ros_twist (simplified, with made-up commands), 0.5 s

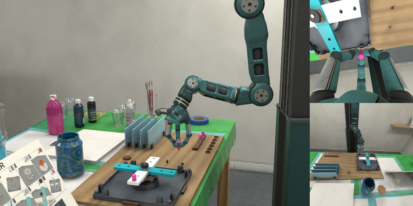R 345 20 168, 0 0 -100, -83 -56 0, 10, tips 0 -14 152, 11 6 152, -11 6 152. Base. Camera 333 1608 753, 6 -97 -25, -100 -6 -3

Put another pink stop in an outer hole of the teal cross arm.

twist: {linear: {x: 0.049, y: 0.192, z: -0.059}, angular: {x: -0.01, y: 0.00, z: 0.09}}
gripper: {position: 0.000}
thumb: {thumb_x: 0.000, thumb_y: 0.000, thumb_z: 0.000}
index: {index_x: 0.000, index_y: 0.000, index_z: 0.000}
middle: {middle_x: 0.000, middle_y: 0.000, middle_z: 0.000}
cmd_vel: {linear: {x: 0.000, y: 0.000}, angular: {z: 0.000}}
